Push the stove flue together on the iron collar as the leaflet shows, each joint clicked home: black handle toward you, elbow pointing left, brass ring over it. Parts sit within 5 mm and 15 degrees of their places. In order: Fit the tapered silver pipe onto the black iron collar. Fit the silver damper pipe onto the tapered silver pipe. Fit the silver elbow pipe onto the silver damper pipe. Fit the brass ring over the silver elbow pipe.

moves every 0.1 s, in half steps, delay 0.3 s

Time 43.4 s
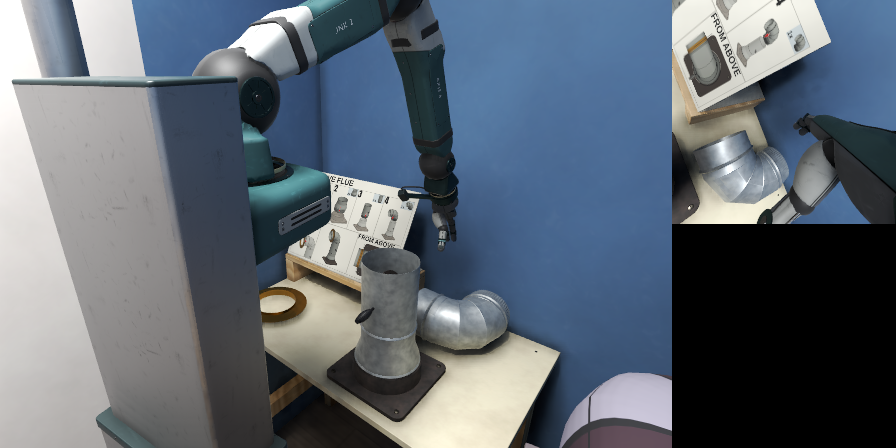C522 R568609474511594468537526589096t515464606i521630607m505631608e526472438

R501564503
R497556501
R498548499
R500540500
R500532500
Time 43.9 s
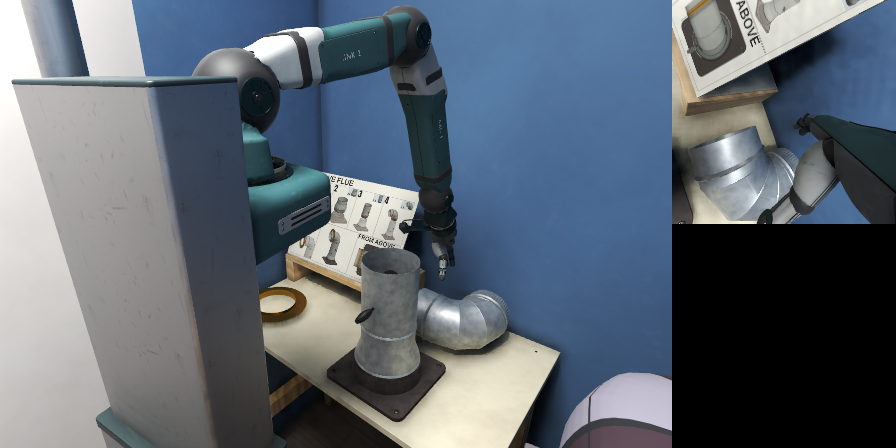C522 R569628474513594468535526590096t515464606i521630607m505631608e530489441

R497524501500500500500
R499516502
R498512499
R500504500
hold
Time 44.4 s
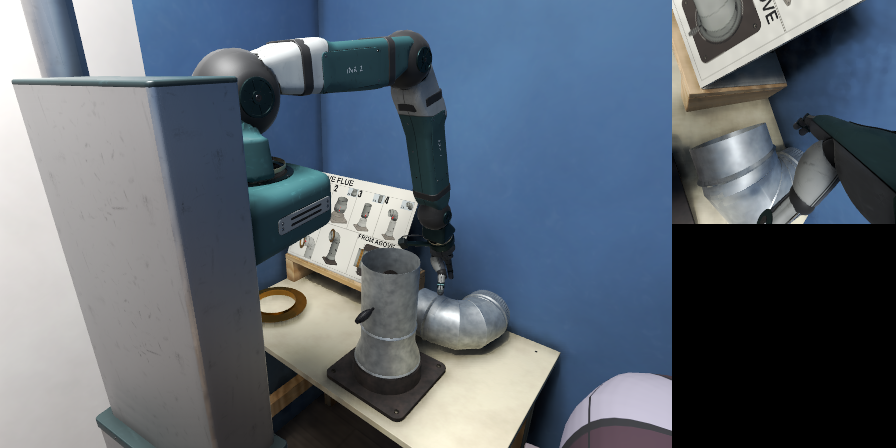C522 R569635475513594468535526590096t515464606i521630607m505631608e530496442

hold
hold
R502510497
R503524490
R505536484500502500500
R506542482500504500500
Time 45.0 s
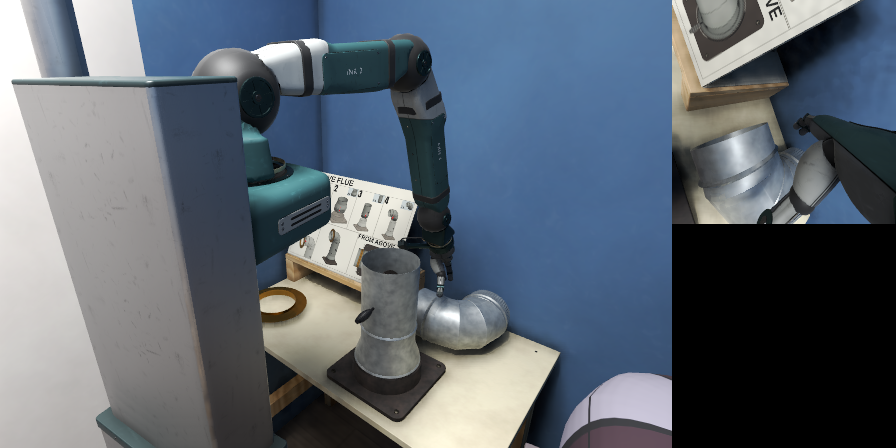C522 R569637474513594468536526590096t515464606i521630607m505631608e531498442

R506542485500504500500
R505538487
R505532487501502498500
R504528489501502498500
R502524492500502500500
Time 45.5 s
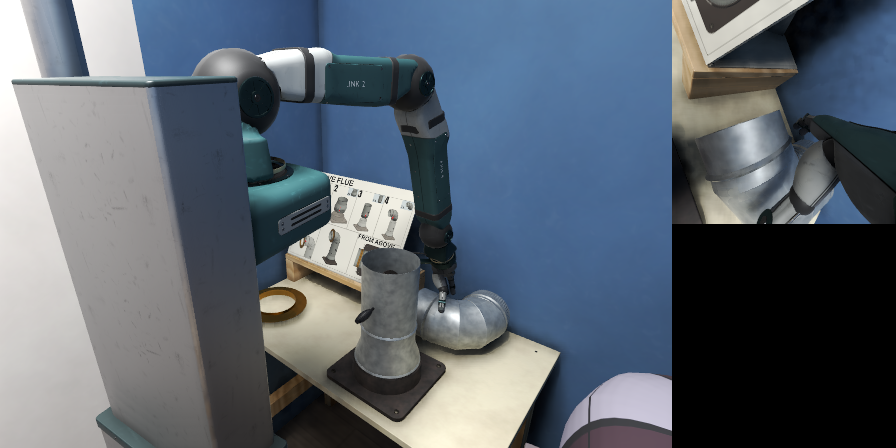C522 R571647470512594467538526589096t515464606i521630607m505631608e533507440

R503518495500502500500
R501514494
R500510496
R501504498
hold
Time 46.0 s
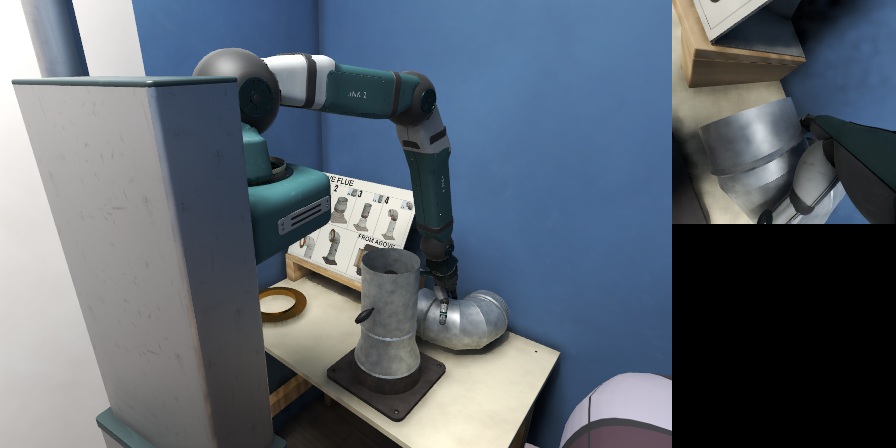C522 R572653468512594467539526588096t515464606i521630607m505631608e533513439

Rt500504504i500495505m500494505
Rt500505505
Rm500494504
Rt500503503i500501499m500495504
Rt500503502m500495504
Rt500503502i500502498m500495504
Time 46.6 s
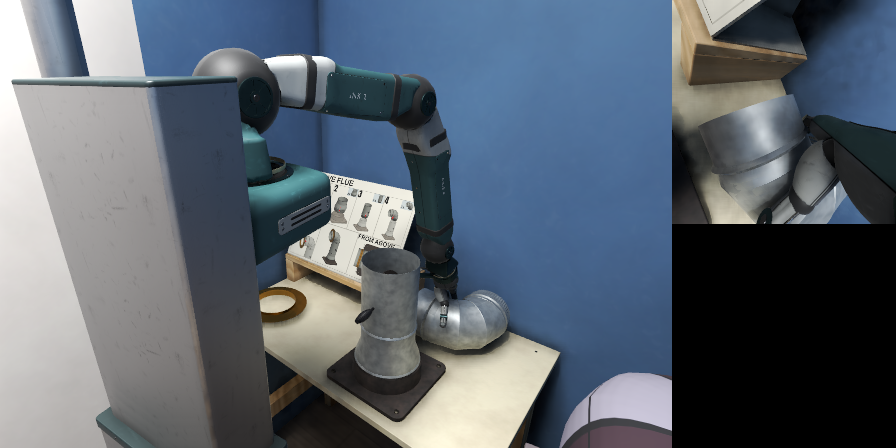C522 R572654468512594467539526588096t515468610i521626611m505626613e533514439

Rt500503502m500497502
Rt500503502m499500500
Rm499501499
Rt500502501
Rt500502501
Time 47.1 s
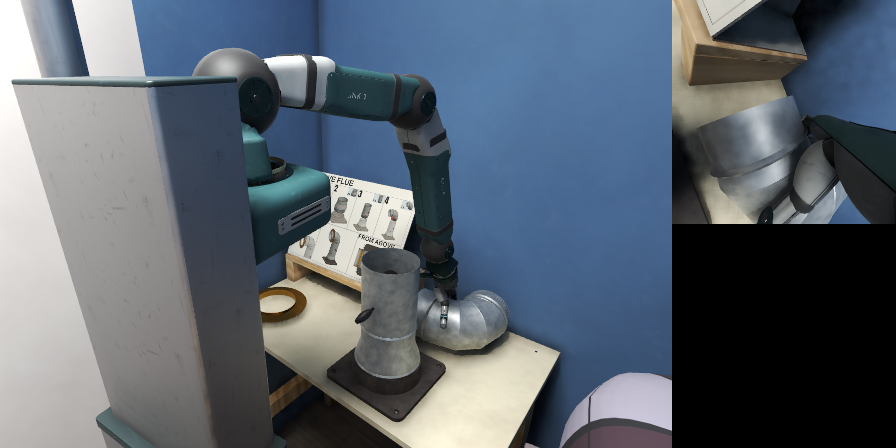C522 R572654468512594467539526588096t516473614i521628609m505621617e533514439

Rt499500500i500498501m500498501
Rt500510505i499492505m500493502
Rt501523509i499484508m500488503
Rt502533509i499480508m500486503
Rt502530508i500483506m499487503
Rt501529507i500482507m499485504
Rt501529506m499484504
Rt501530505i501482507
Rt500529505m499484504
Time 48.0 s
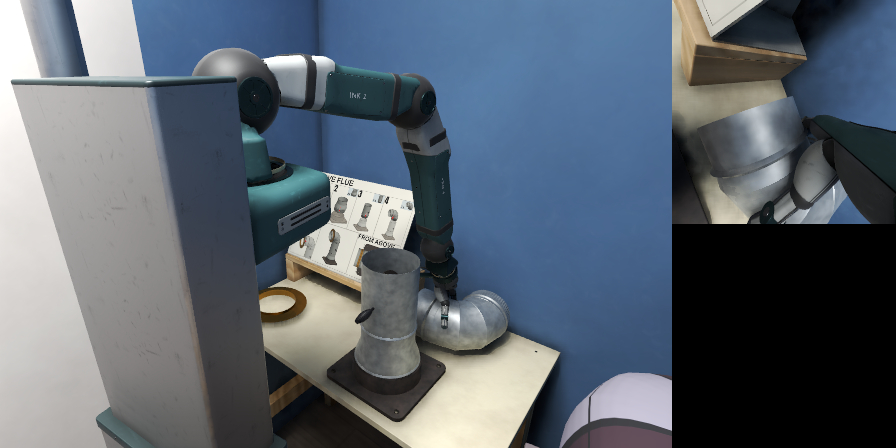C522 R572653468512594467539526588096t516484619i520619613m505617617e533513439

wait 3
R499500497
R500496496
R502490497
R501484498
R503476499
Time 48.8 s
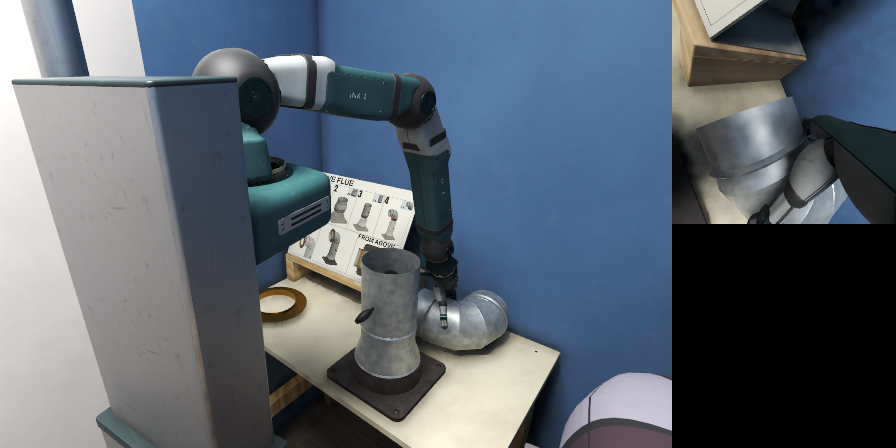C522 R572653468512594468540525588096t515484620i520618614m505616619e533513439

R503470499
R502462501
R500462500t498530506i502484506m497485503
R501470498
R501482498
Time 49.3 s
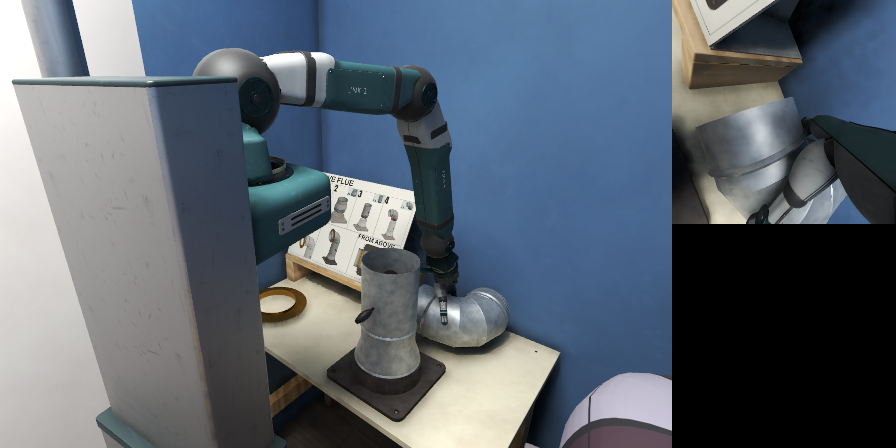C522 R572648468512594467539526588096t516483620i520617615m506615619e533507439

R501490498
hold
hold
hold
hold
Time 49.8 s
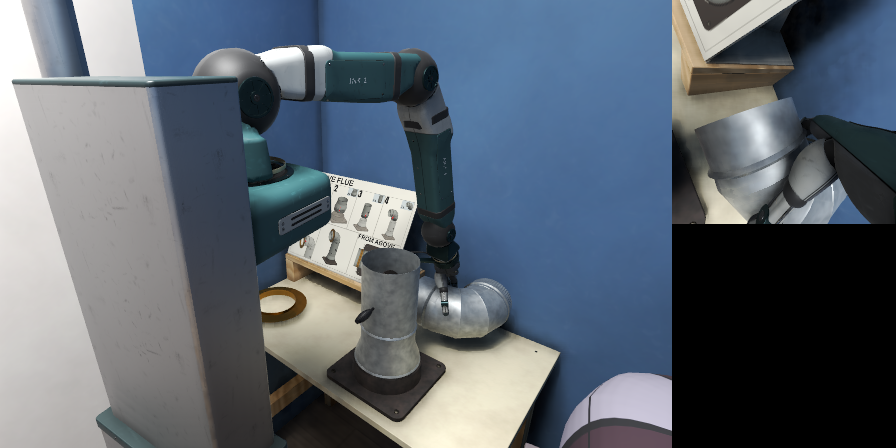C522 R572643468512594467539526588096t515483620i521617615m506615619e533503439

hold
R504496498
hold
Rt500530505i503485505m496485503
R501498498
hold
R501494498
R500480500499502502500
R500460500496502507500
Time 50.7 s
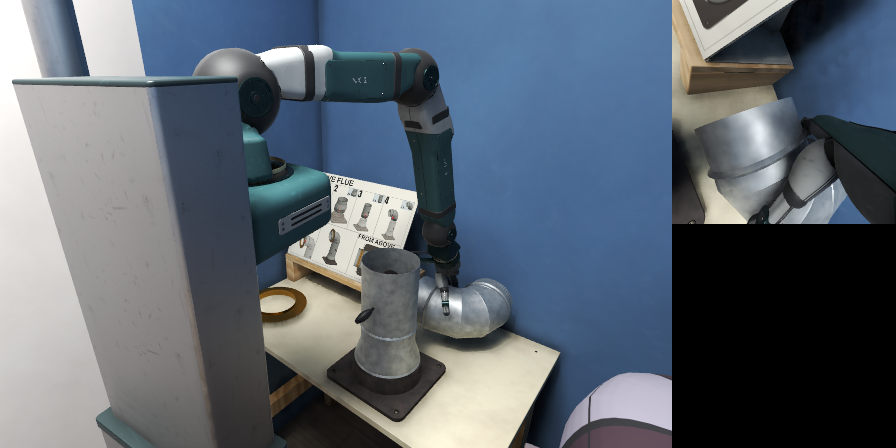C522 R572643468512594467539526588096t515483620i521617615m505615619e534503439

R500430500491502511500
R498408499487502518500
R500394500484504519500
R500388500483504520500
R500386500483504520500
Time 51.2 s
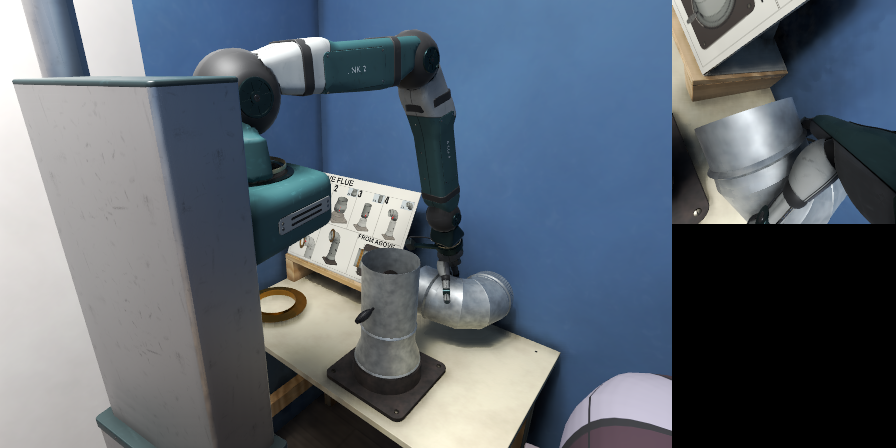C522 R571630468504592462538534586096t515483620i521617615m505615619e533491438

R500386500482504522500
R500388500482504522500
R497388501482504522500
R496388500482504522500
R491388499480504523500
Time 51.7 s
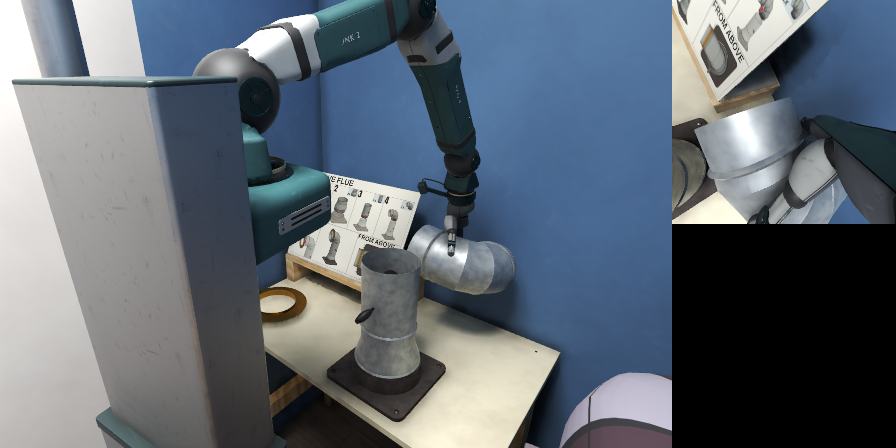C522 R570601467485585449532553578096t515483620i521617615m505615619e528473435

R485390498478504526500
R477396496477502528500
R469406493474502529500
R460416493473502530500
R452432490471502529500
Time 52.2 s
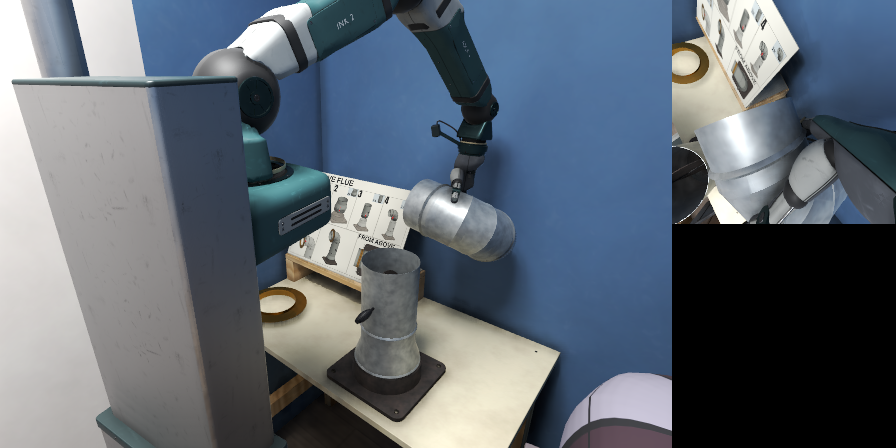C522 R566572466467569435520572566096t514483620i521617615m505615619e525465433

R444446488472500528500
R438462487472498528500t502530506i503486505m496484503
R432474485469498528500
R429486483470496527500
R430496482471496525500
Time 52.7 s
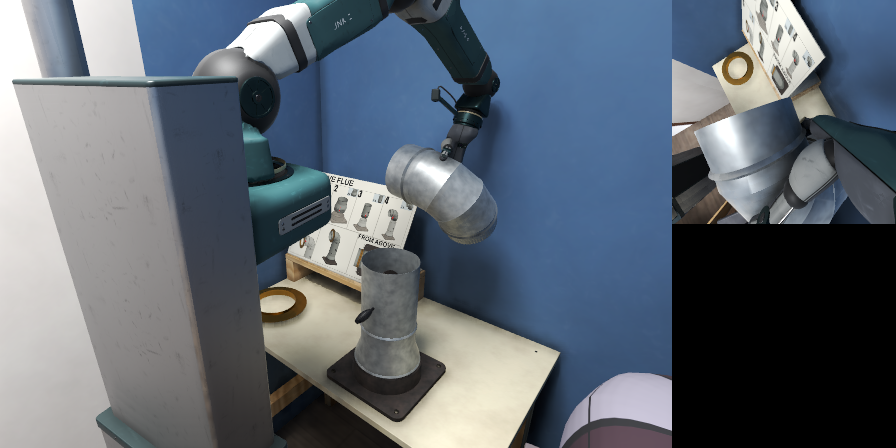C522 R553555462453541422500588547096t514483620i521617615m505615619e523465436

R431500480473494521500
R434502482474494520500
R440502483475494518500
R445502486476494516500t503530505m496483503
R450502487480494514500
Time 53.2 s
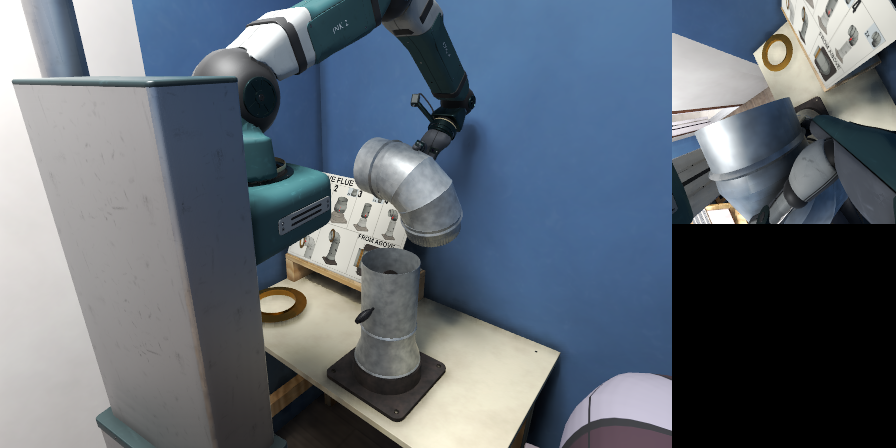C522 R535552458451510413479595523096t514483620i521617615m505615619e520469441

R454504487482494510500
R460512488483496509500
R467522490486496508500
R479528492490496506500
R489530496495498504500
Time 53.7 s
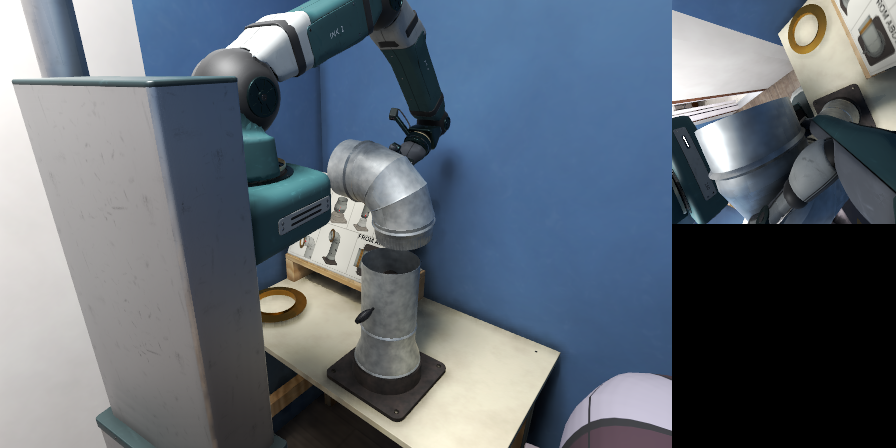C522 R522553454456489411467594505096t515483620i521618615m505615619e516472447

R495528497
R498522499
R500516500
R500510500
R498506499
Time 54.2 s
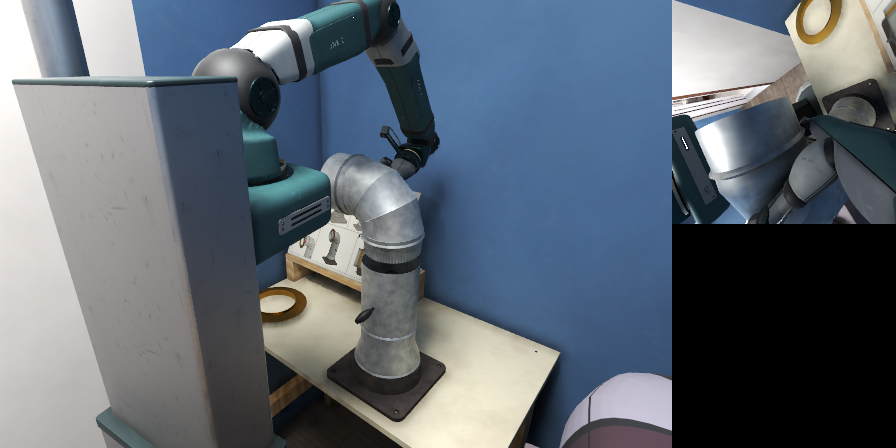C522 R519560453458483411463593500096t515484620i521618615m505615619e517479449

R498502499498500499500
hold
hold
hold
hold
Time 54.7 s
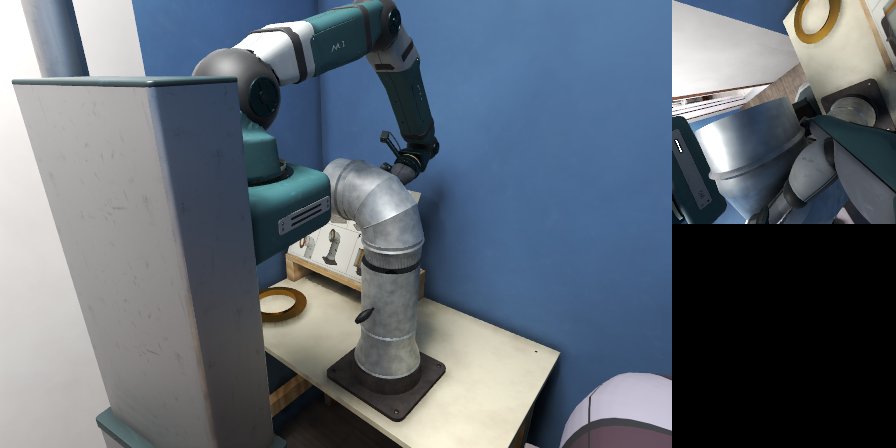C522 R519562453458483411464593499096t515484620i521618615m505615619e517480450

R499496502
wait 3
R498502499
R500506500
R499508502i504487505
R499508502
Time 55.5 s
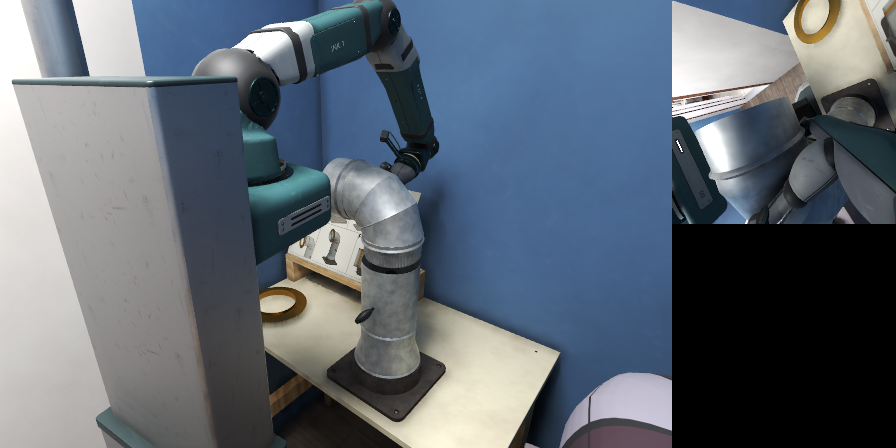C522 R519562453458483411464593499096t515483620i521618615m505615619e517480450

R499508502
R499508502
R499508502
R500510500
R498506499
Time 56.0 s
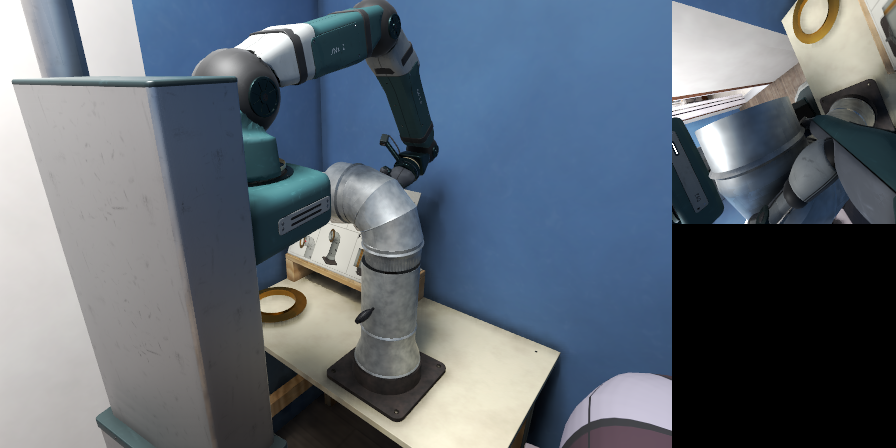C522 R519565454458483411464593499096t515484620i521618615m505616619e517482451

R497502498
R493500496500498500500t501529506m496482504
R491500495
R493500496
R497500498
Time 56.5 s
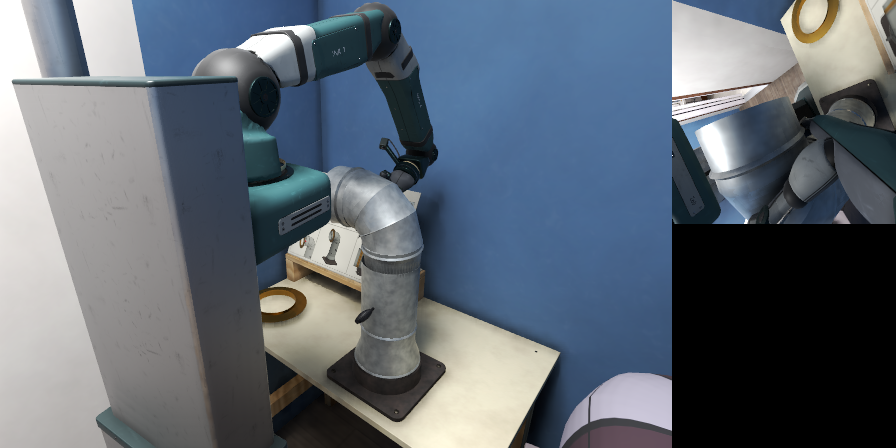C522 R518567453458483411464593499096t515484620i521618615m504616619e517483451

R498502499
R500506500
R502508501
R503506502
R503504502
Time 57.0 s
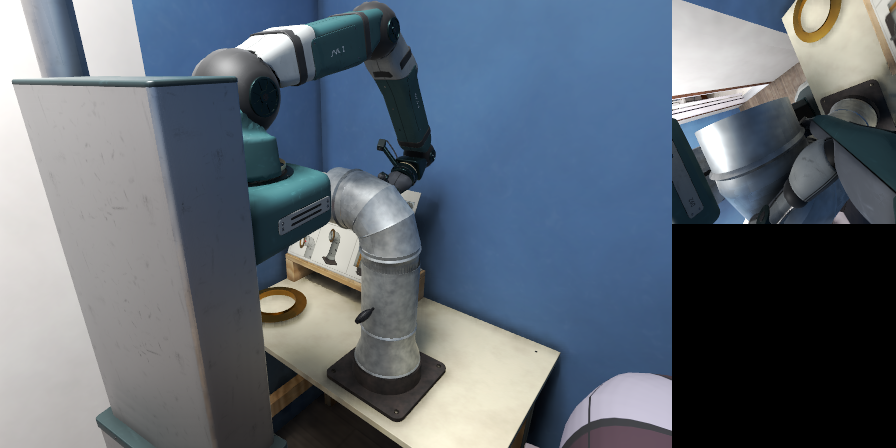C522 R518568453459483410464593499096t514484620i521618615m504616619e517484451

hold
hold
hold
R501506503496500502500
R502516504492500505500
R504520505491500507500
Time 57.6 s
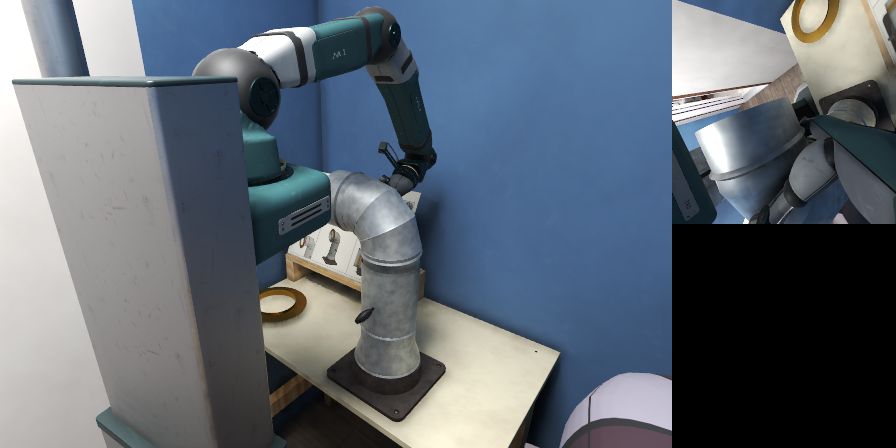C522 R518569453459483411464593499096t514484620i521618615m504616619e517485451

R502518504491500507500
R500516500
R498512499
R500510500
R500510500
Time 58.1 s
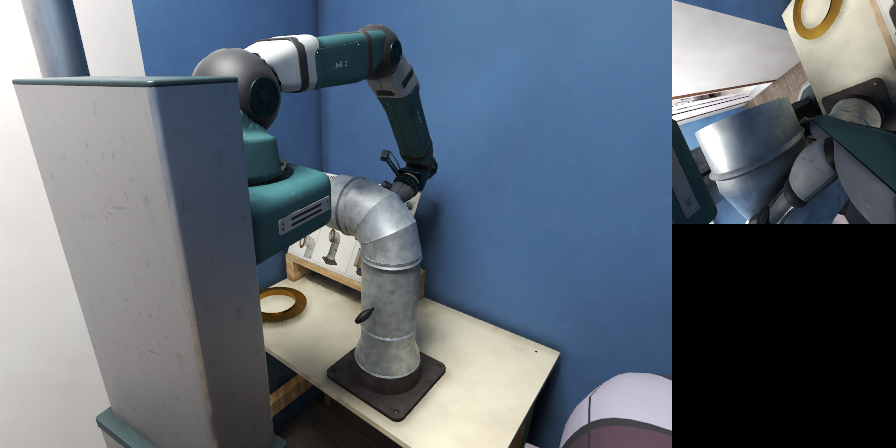C522 R519573454460476412459591494096t514484620i521618615m504616619e519495453

R501512498
R501512498
R499512497t499531506i503490504
hold
R498510499
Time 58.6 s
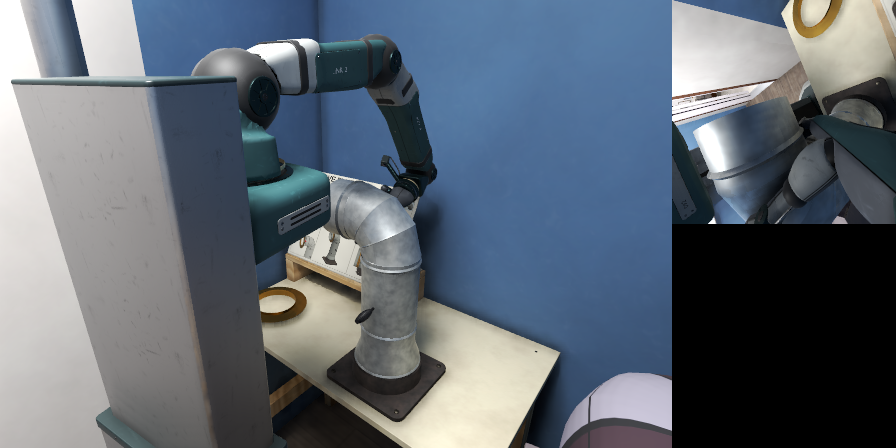C522 R519575454460476412459591494096t518481619i522616616m505614620e519497453

Rt499535507i498485504m498490501
hold
R497508501
hold
hold
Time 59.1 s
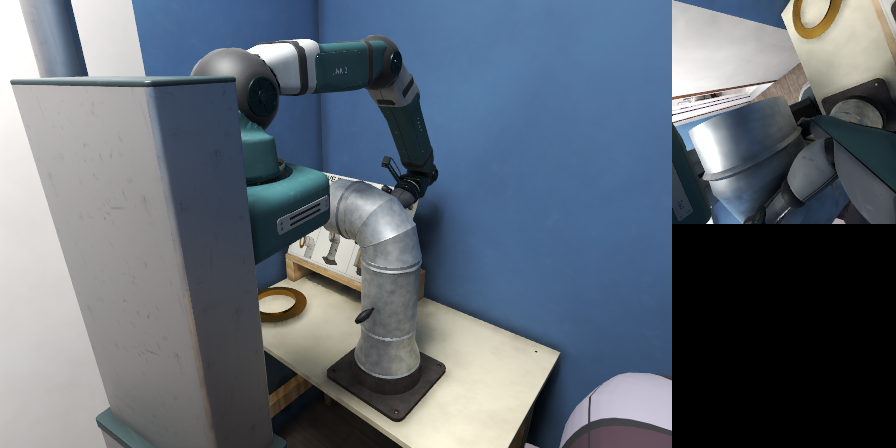C522 R520576454459477412459591495096t520479619i522613617m507612621e519497453

R496500502
R496492502
R496488502
R496488502i500484505m497487502
Rt501530505i501481505
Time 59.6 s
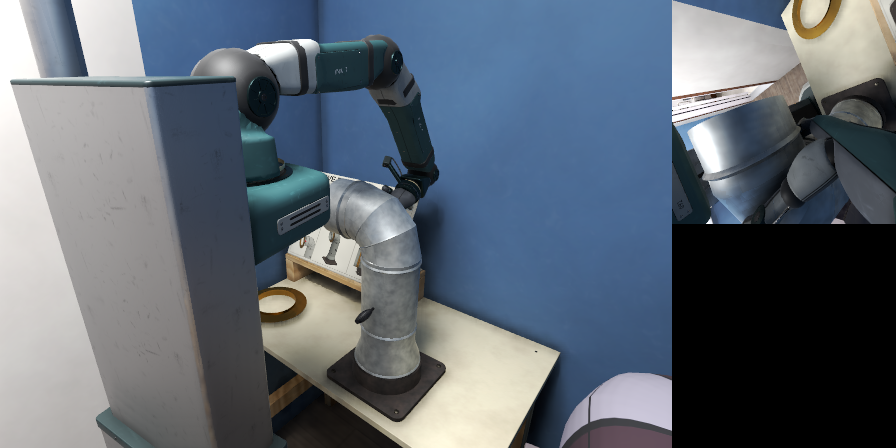C522 R520575454459477412459591495096t519481619i521614617m508613620e519496452

hold
hold
R500496500t506522505i502484505m499487503
R500498500t501507502i501495502m500496501
Rt500499499i500501499m500501499
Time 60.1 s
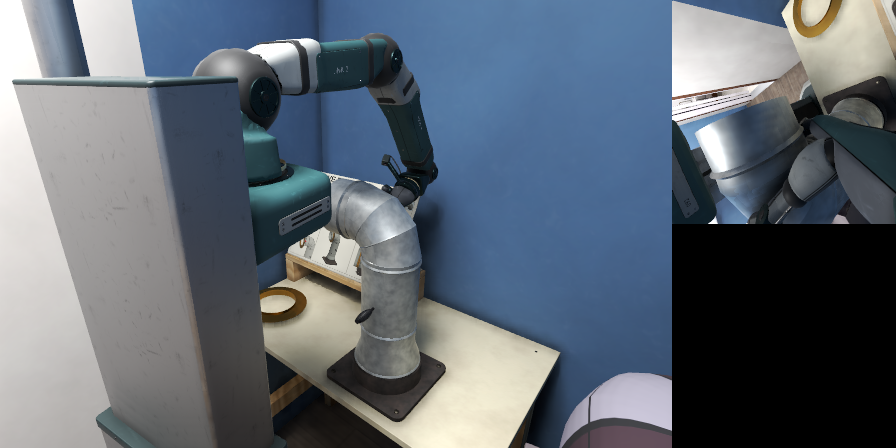C522 R519574454459475412459591493096t515484620i518617615m506617619e519496453

R502498501t502497499i500503498m500503498
Rt503495498i500505496m500504496
R502500501502500501500t501486490i502508494m500510492
Rt498487491i502508495m499508494
R501502498t498490493i502505497
Rt500495496i501500501
Rt500497497i501499501
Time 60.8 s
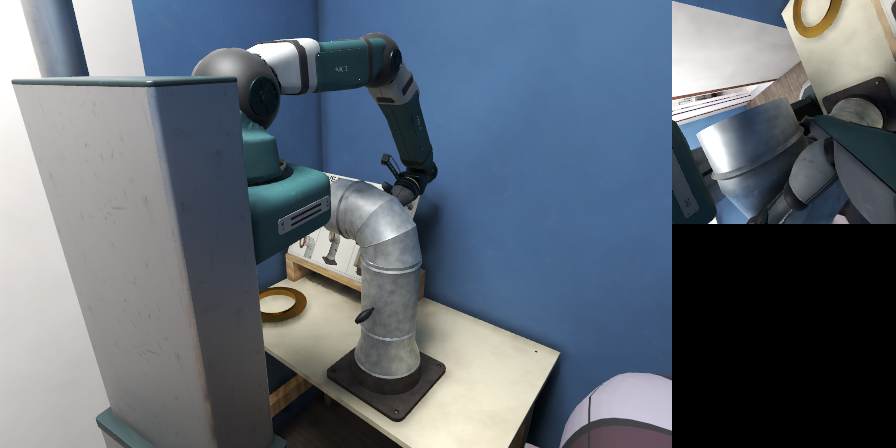C522 R519574455460476412459591494096t517477617i519624610m505623614e519496453

Rt500498498
hold
R501500503501500498500
R506498510505500496500
R514496520509500489500
R524492535515502483500
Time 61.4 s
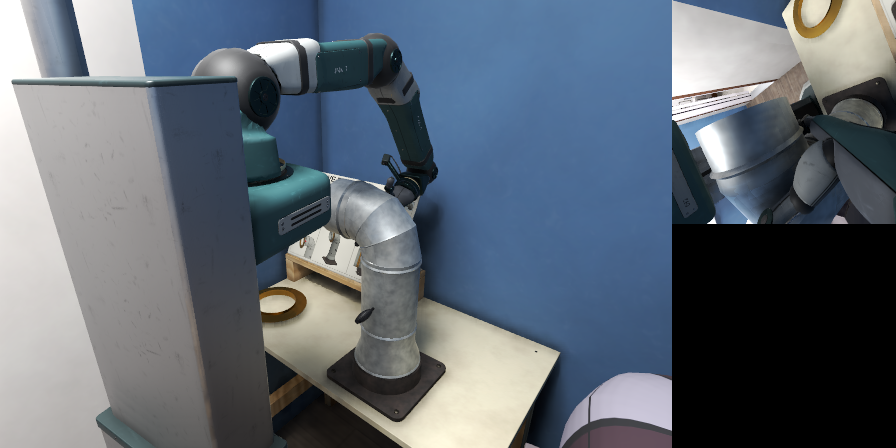C522 R520574455460476412459591494096t515466608i521627609m504628610e519496453

R528490547519502476500
R529490554523502472500
R520488556526502471500t500503503i500495504m500494505
R500488551528498472500t500510508i500489509m500488509
R475492546527492474500t500512509i500489509m500488509
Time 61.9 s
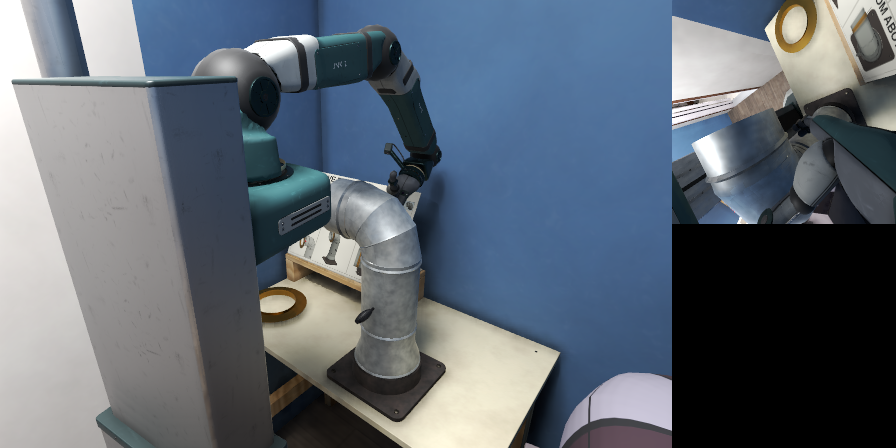C522 R525573465456496410475597508096t515466608i521627609m504628610e518491453

R452494542528488477500t500510506i500489508m500488508
R438494538529486478500t500506503i500487508m500488507
R435492536531486479500t500503502i500487507m500488505
R435494536530486481500t500503502i500486504m500488502
R436494534532486482500t500506503i500487502m500489501
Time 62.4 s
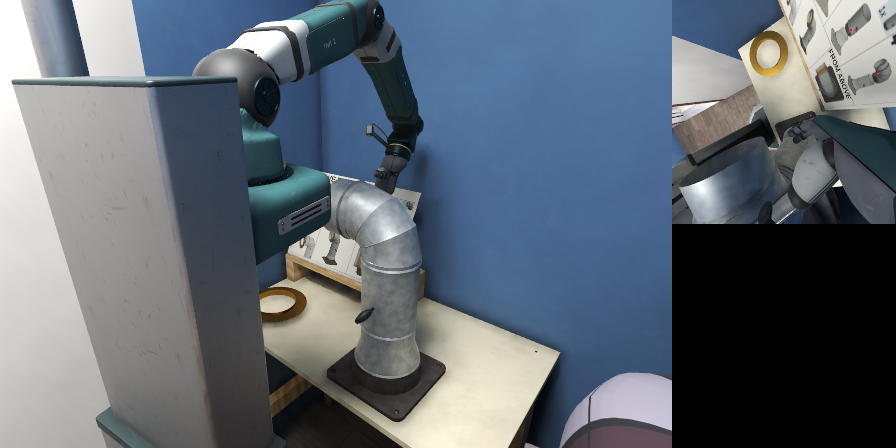C522 R518573477466529411496595532096t515479618i521612621m504611623e506474454

R436496534533486483500t500508504i500489500m500487500
R436502534534488485500t500512504i500488500m500487500
R437508537533488487500t500512503i500488500m500488500
R435516539535488488500t500510501i500488500m500488500
R435524539537488489500t500513500i500495500m500494500
